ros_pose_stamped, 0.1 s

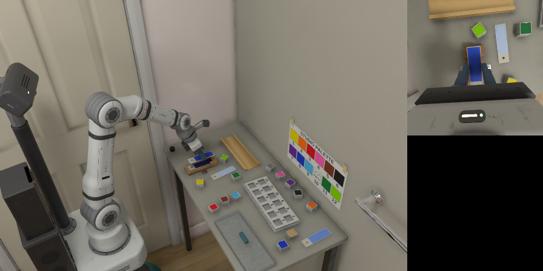R 540 105 868, 34 -3 -94, -9 -100 0, 32. Base. Camera -29 -1069 2022, 35 70 -63, 87 -50 -7
pose: {position: {x: 0.5401, y: 0.1053, z: 0.8685}, orientation: {x: 0.983, y: -0.044, z: 0.175, w: 0.007}}
gripper: {position: 0.0321}
base: {forward: 0.0000, left: 0.0000, turn_left: 0.000}

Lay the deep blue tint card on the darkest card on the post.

pose: {position: {x: 0.5355, y: 0.1064, z: 0.8577}, orientation: {x: 0.983, y: -0.045, z: 0.177, w: 0.005}}
gripper: {position: 0.0310}
base: {forward: -0.0002, left: 0.0000, turn_left: 0.000}
